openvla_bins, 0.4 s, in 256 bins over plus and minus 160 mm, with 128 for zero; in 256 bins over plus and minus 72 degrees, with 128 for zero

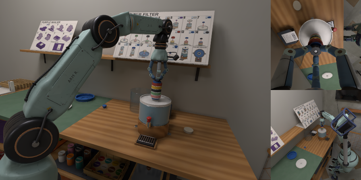R 119 -68 781, -6 96 29, -91 7 -42, 27, tips 0 -22 146, 19 10 146, -18 11 146. Base. Camera 484, 5 -96 -29

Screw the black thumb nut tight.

129 128 128 124 200 150 15 128 145 116 109 118 108 146 117 110 128 128 128
